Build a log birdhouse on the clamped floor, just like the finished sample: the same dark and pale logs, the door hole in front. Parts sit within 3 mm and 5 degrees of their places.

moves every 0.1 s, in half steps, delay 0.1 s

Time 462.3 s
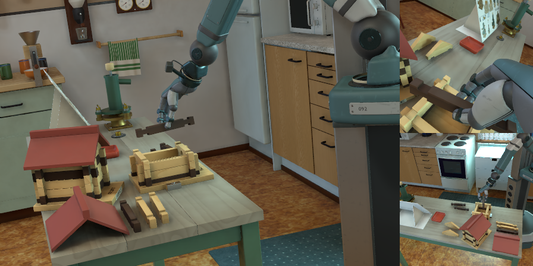C514 R465595667468591474456510589012t514533624i523560625m506560625e551478627

R502512539495506504500
R490524559492514506500
R482538578491518507500
R481546583489520509500
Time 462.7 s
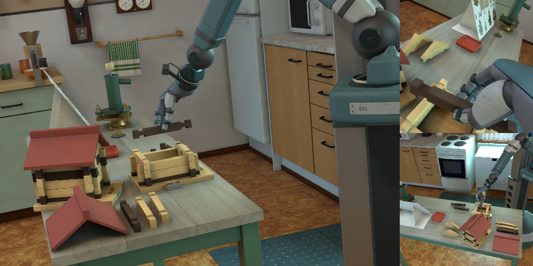C514 R460599674464589473464513592012t514533624i523560625m506560625e547484632

R490546566492514506500
R504540545496508505500
R512522529498502504500
R514508522t502511497
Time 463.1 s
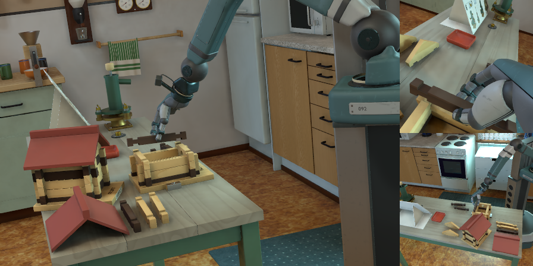C514 R456607681459587473470515594012t514533624i523560625m506560625e543491637

hold
hold
R516502518
R516506518
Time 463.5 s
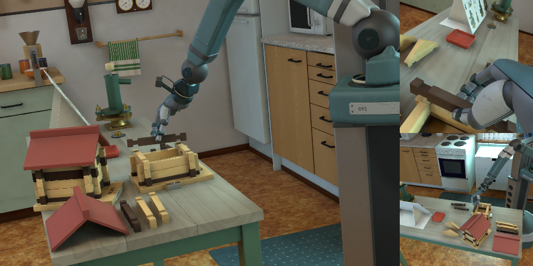C514 R456608681459587473471515594012t515533624i523560625m506560625e543492637

R516512518
R513516517
R513516517
R513514517
